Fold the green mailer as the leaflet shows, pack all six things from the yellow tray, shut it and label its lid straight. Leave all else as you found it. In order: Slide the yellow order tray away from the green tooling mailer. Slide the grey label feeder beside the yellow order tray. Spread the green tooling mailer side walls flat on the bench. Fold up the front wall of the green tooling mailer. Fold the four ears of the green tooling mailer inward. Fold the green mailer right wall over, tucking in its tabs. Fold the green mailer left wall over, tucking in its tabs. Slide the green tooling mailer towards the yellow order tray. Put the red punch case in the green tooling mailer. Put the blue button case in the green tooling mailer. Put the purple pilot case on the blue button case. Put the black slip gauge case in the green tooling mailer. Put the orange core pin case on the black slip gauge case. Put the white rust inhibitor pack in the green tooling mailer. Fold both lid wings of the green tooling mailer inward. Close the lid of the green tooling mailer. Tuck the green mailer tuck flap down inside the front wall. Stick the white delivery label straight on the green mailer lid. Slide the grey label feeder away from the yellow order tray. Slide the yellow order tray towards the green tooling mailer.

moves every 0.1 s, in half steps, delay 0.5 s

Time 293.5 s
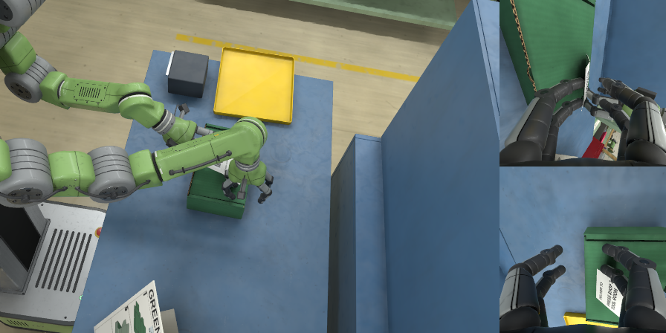C558 R536784402514599498402514516058t518463646i518537646m482537647r482463646e454730379 L510774421577561481561421492026t519537646i518495646m482494647r482536646e392755459

R510478541501500502500 L492522501498500494500
R509490558 L492524503500502494500
R507502563501500502500 L492524503
R504512556501500502500 L492522503499500496500
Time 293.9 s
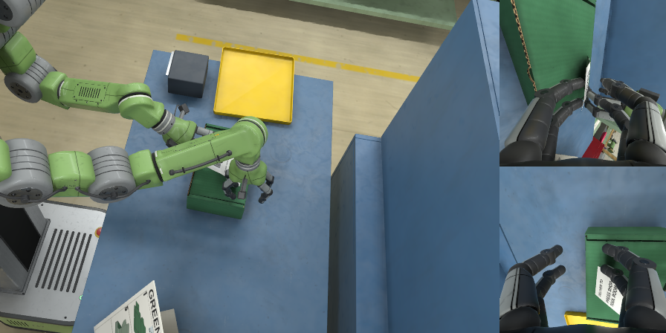C558 R536783402514599498402514516058t518463646i518537646m482537647r482463646e454730379 L510774421577561481561421492026t519537646i518495646m482494647r482536646e391755459

R501520535501500504500 L494516500
R499522515 L495510497
R497520503503500501500
R496520499
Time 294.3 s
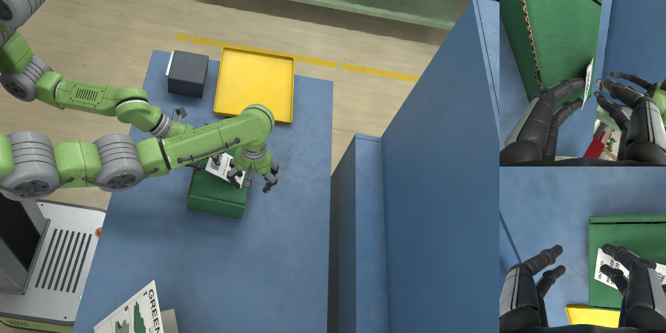C558 R538779410512599498402512516058t518463646i518537646m482537647r482463646e459722384 L509779421579559480558419492026t519537646i518495646m482494647r482536646e388756461

R497512497 L497498499
R495510497500500500500
hold
hold
